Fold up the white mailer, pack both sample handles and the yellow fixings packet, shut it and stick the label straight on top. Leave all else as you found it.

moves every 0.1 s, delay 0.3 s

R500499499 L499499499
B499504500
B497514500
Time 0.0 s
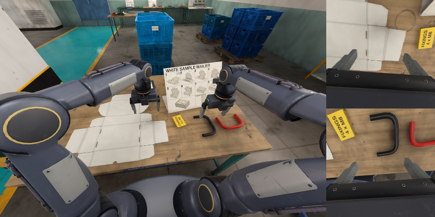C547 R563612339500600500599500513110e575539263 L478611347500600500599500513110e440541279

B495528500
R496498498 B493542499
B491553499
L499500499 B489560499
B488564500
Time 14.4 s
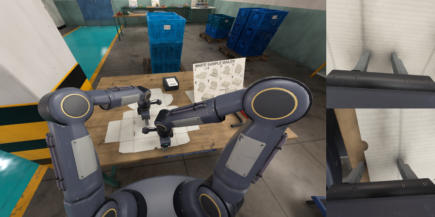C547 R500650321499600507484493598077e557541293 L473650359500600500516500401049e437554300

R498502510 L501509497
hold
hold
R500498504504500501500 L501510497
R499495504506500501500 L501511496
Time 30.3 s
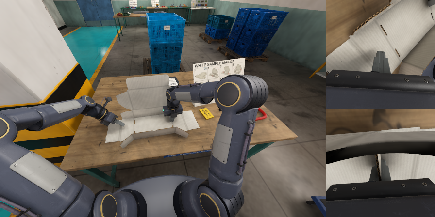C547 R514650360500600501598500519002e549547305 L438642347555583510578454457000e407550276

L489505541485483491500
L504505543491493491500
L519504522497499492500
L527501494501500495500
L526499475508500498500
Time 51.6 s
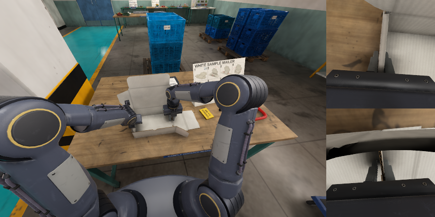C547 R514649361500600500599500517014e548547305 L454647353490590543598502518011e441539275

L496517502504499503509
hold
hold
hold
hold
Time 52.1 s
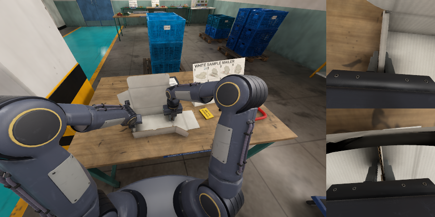C547 R514649361500600500599500517014e548547305 L454647353490590543598502518011e441539276

hold
R504493490510499510486 L496514502504499502490
R509487482517498520500 L496512502
R520486479513497528500e554485455
R527492487502496529500e547498473
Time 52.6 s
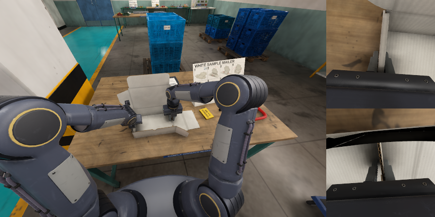C547 R514649361499600501599501517014e548547305 L454648353490590543598502518011e441539276

R535496502496495529500e540509496
R538498517495494529500
R528500532497494526500
R511501543498495522500
R488501533499496517500 L495512503504498504500
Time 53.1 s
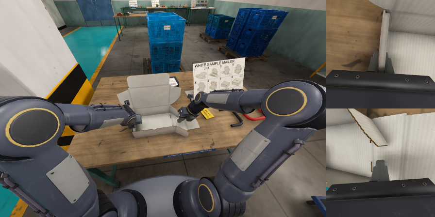C547 R526644356453588510587544524000e570544291 L454648353492590543598501518009e440539276

R471501510501497511500
R464499492506500502500
R464497484512503494500
R467496486514505487500
R467496491513506482500
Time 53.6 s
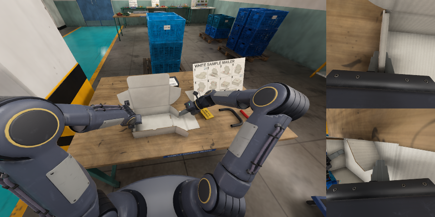C547 R525645368428569504567568529000e579556306 L454648353492590543599501517009e440539275

R466495499511508481500
R467494506509509481500
R469495515508508482500e449488497
R471496524507507485500
R480498522505506490500 L495512503
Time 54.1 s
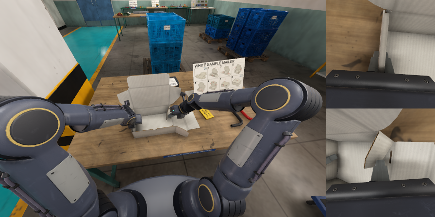C547 R508643365449582527585542533000e569546297 L454648353492590543599501517009e440539276

R489498512502503495500
R508500496498500501500
R527502478493497506500
R541504474488495510500
R548504485484494512500
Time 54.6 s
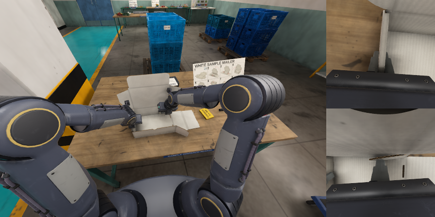C547 R498641372468587537594522527000e548542297 L454647353491590543598501518009e441539276

R552503491482495511500
R554501481483497507500
R553500467485499502500
R552501458486500499500
R547502453486500498500
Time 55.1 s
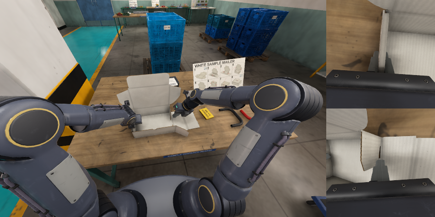C547 R520643363452587514586544526000e567545296 L454647353492590543598501517009e440539275

R540503448487499498500
R526503444489499498500
R512503438492500498500
R491503445494500497500
R467503467497500496500
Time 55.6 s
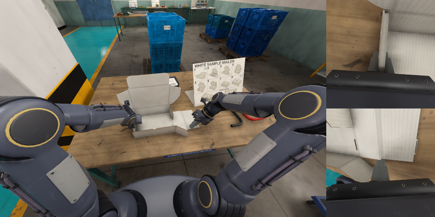C547 R543644341453588493586548516000e575543286 L453647353492590543598501517009e440539276

R458503494499499496500
R467502518
R484501534501500500500
R496499541504500501500
R498498542505500501500
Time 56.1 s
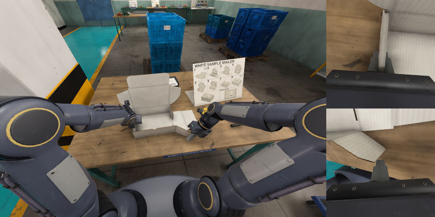C547 R533645324458590488589544513000e575540275 L454647353492590543598501517009e440539276

R492497540
R483497536
R473497529501500500500
R467501519501500499500
R463506509499500496500
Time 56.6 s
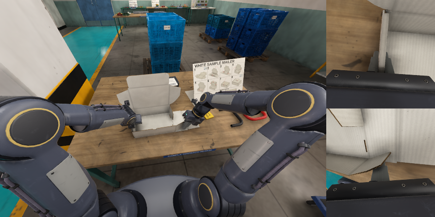C547 R529644344457590491588544515000e572543288 L453647353491590543598501518009e440539276

R463510499497500493500
R465508489496500490500
R469506479497500488500
R475504470498500488500
R484502472499500490500
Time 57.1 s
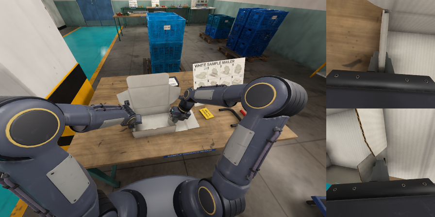C547 R512646350463592489591538515000e564546300 L453647353491590543598501518009e440539275

R493501484
R503497501500499499500
R516490521502499502500
R529486533505500503540
R543490530507500503540
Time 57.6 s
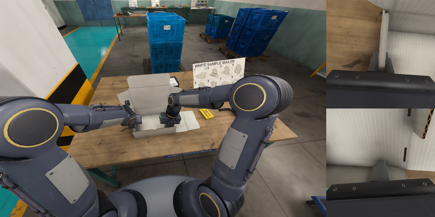C547 R503648340478597487596524514000e554544298 L454647353492590543599501516009e440539275

R546494522506500500540
R542492520504500496540
R535488522502500493540
R532486523502500491540
R536494520502500490540
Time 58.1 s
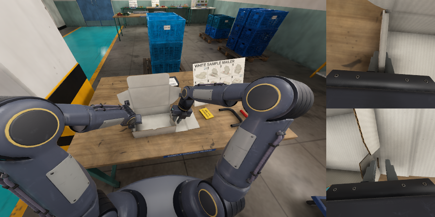C547 R521643353476597495595525517029e562544296 L454647353492590543599501517009e440539276

R544509515502500489540
R542517509501500490530
R524512504
hold
hold
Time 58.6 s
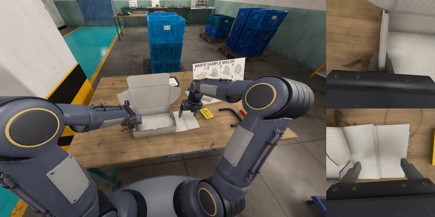C547 R541642362492600498598508517101e563544297 L454647353492590543599501517009e440539276

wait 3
R499499500
hold
hold
R499500500
hold
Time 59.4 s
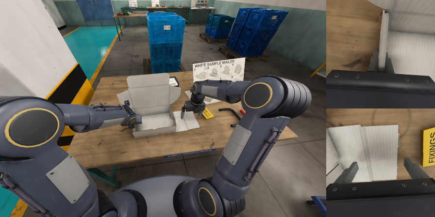C547 R545643363495600499598505517110e563545298 L454647353492590543599501517009e440539275

R499501500
R500509501
R501518501500501500500
R499518501
R496510500
R491504499500500499500
R487501497500500500500
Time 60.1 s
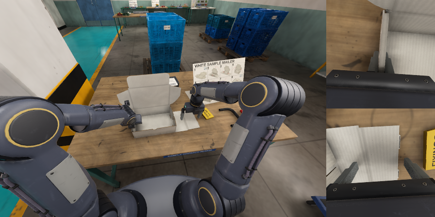C547 R545648363495600499598506517110e563546300 L454647353492590543599501517009e440539275

R487495497500500504500
R492489498499500509500 L495512503
R493482499497500514500
R492477499496500518500
R491473498497500520500
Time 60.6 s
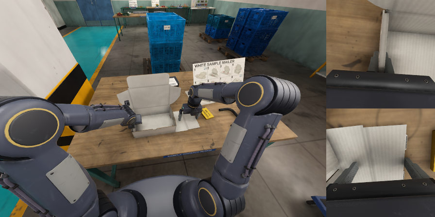C547 R541649363493600499598507516110e561546301 L453647353492590543599501517009e440539275

R489472498497500519500
R487474497498499516500
R484477497498499512500
R481481496
R479485496499500504500
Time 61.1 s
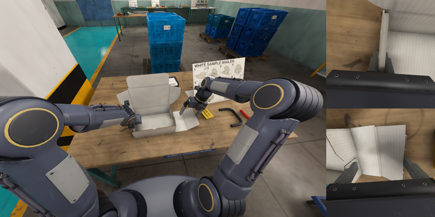C547 R540637363466594494593534515110e569546297 L453647353492590543599501517009e440539275

R476489496
R474492495
R472496495500500501500
R471500495500499499500
R472505495500499498500
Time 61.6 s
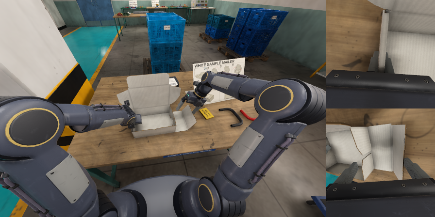C547 R533628362460592494590540515110e569545295 L453648353492590543599501517009e440539276

R473508495500500498500
R474512496500500499500
R475515496500500500500
R480517497500500500500
R483513497
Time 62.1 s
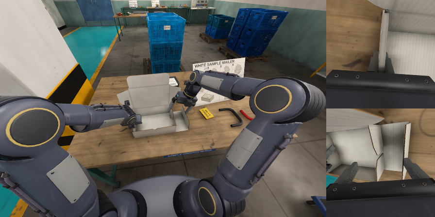C547 R520627360466594495593534515109e566544294 L454648353492590543599501517009e440539276

R500499500500500503500
R520487503500500505500
R533487506500500502500
R532498505500500498500
R521516502501500491500
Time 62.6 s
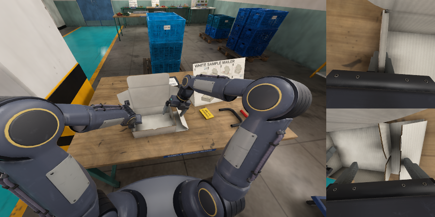C547 R515631359465594494592535515110e563544297 L454647353492590543599501517009e440539275

R510532498502500486500
R501543497503499484500
R500545499503500485500
R497535499502500487500
R495521499502500489500
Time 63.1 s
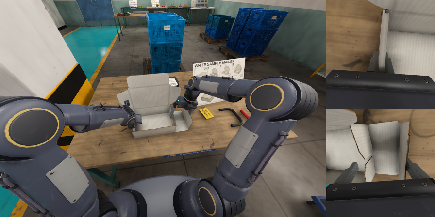C547 R526637360477597496596523516110e565544296 L454647353492590543599501517009e440539275

R491508498
R488503498
R490495498500500503500
R494488499499500508500
R495481499497500513500
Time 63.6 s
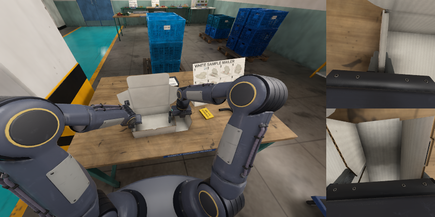C547 R524649359495600499599505516110e556546302 L454647353492590543598501517009e440539276

R494476499497500516500
R493474498497500518500
R492473498497500519500
R490472498497500520500
R488473498497500520500
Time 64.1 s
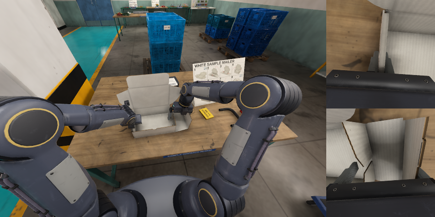C547 R523642359478598496596522516110e561545300 L453647353492590543598501517009e440539275

R486474497496500521500
R485477497496500521500
R485482498497500521500
R485487498497500520500
R486491498497500520500
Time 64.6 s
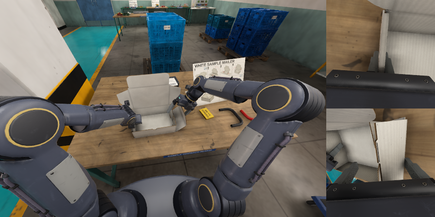C547 R518629358448585491584553513110e569546296 L453647353492590543598501517009e440539275

R487493497497500520500
R491496498496500520500
R494496499496500520460
R499500501498500515460
R503504501499500509460
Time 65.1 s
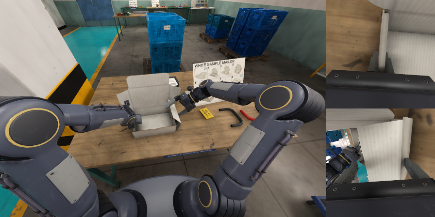C547 R512623357422562487561579510110e574549298 L453647353492590543598501517009e440539275

R505508500499500504500
R505509500499500503465
R504508501499500503500
R504508501500500503500
R503505501500500502500
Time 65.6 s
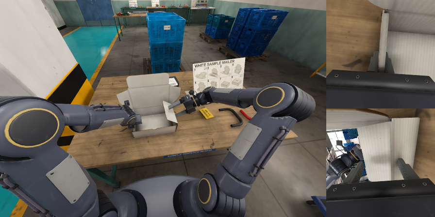C547 R513625357412546485545589507081e579554303 L453647353492590543598501517009e440539275

hold
hold
hold
hold
hold
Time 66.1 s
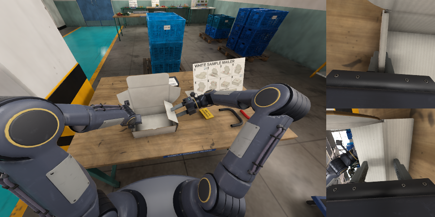C547 R515628358411542485542591507061e580556305 L453647353492590543598501517009e440539275

R497501500501500494497
R496502500502500489500
R494502500503500486500
R495503501503500486500
R495503501502500485500
R496502501503501485500
R496503500504501485500
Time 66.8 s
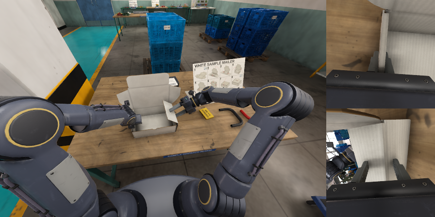C547 R513629358418555486555583509058e577553303 L453647353492590543598501517009e440539275

R496504499505501485500
R497505499506500485500
R497504499507500485500
R497504499507501485500
R497504499507501485500
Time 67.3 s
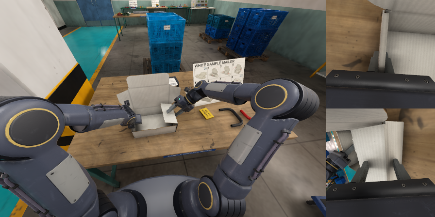C547 R512630358435576492575565513058e571548299 L453647353492590543598501517009e440539275

R498506500507501485500
R499507501508502485500
R498508502508503485500
R498507502508502485493
R498507502508502486500
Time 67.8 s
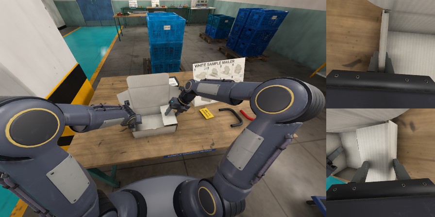C547 R511632358455589501588544519058e566544294 L454647353492590543598501517009e440539276

R499507502508502486500
R500509503509503488500
R500511505510503490500
R500511506510503491483
R501511506510503492469
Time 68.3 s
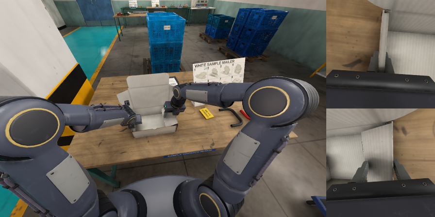C547 R510636359482597518597515519053e558541292 L454647353492590543598501517009e440539276

R502509508512502496500e484496494
R501508509513500501490
R503508510512500502490
R504507510509500502490
R504505508505501501492
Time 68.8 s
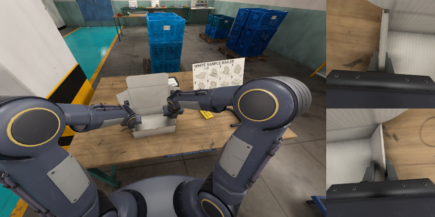C547 R512640362495593537599499516022e551539290 L453648353491590543598501518009e440539276

R504504506502501500493
R504504505501501499494
R503504505501502499495
R503503504501502499495
hold
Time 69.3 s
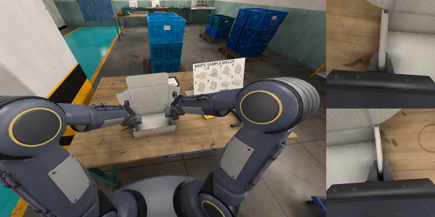C547 R513641364491589545598501518009e551539288 L453648353491590542598501519009e441539276

R503503504
hold
R503505504500503500509
R503510504500503499500
R503515504
